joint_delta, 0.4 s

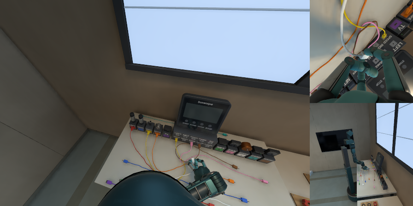R joints 78 1 102 10 -99 -75, 277 -301 66, 77 -2 -64, 64 0 77, 25, tips 0 30 106, 15 9 150, -14 8 149. Torso joints 830. Base. Head -8 45. Camera 110 -11 848, 70 -10 -71, -14 -99 0

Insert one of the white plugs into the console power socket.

R454643337411500673485t500500500i480488486m519488486 B500500500
